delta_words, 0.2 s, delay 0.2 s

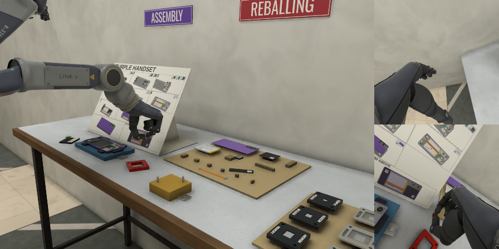R -115 267 844, 4 99 12, 75 -11 65, 0, tips 17 35 107, 19 54 109, 7 45 63, -10 42 56, -22 42 51. L -609 -111 1266, 0 100 0, -40 0 -92, 96, tips 15 12 123, 21 -106 124, 4 -106 125, -13 -107 122, -28 -104 102. Base. Camera 335, 0 25 97, 100 -1 0

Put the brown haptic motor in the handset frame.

R left 83 away 60 tipright 3 open 1t500506497i501495498m500500500r499500501l501499501 L right 0 tipaway 0 B500500500
